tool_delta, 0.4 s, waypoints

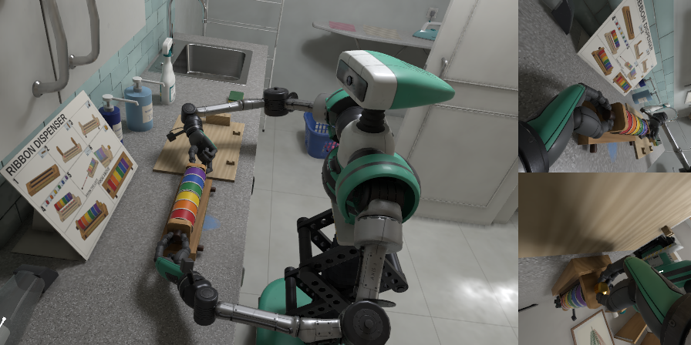R -106 741 999, -4 0 -100, 73 68 -3, 17, tips 14 30 124, 24 61 126, 7 63 125, -10 42 56, -22 42 52. L -116 738 686, 5 1 100, 96 -29 -5, 16, tips 15 -32 124, 24 -63 126, 6 -62 125, -10 -42 56, -21 -41 51. Base. Camera 1725, 8 59 80, 99 -13 0

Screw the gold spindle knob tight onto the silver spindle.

R500500501500499524485t505523492i498489496m499490496r499501499l500500500 L500500497502500521485t501480493i498512496m500509496r500499499l500500500 B500500500
